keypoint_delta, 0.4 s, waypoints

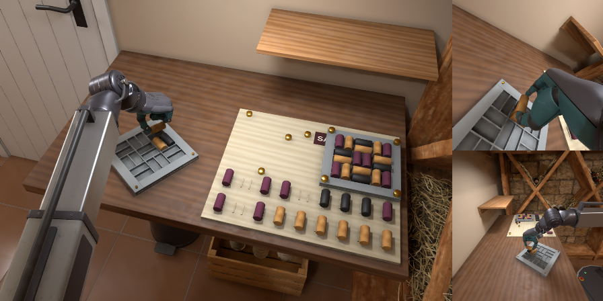R -192 793 791, 0 100 1, 74 0 67, 19, tips 14 18 122, 15 72 123, 7 32 71, -8 28 65, -17 31 56. Base. Camera 1725, 0 75 66, 100 0 0

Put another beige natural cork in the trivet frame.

R491512512508499509488500487t501514498i502486498m500500500r500500499l501499501
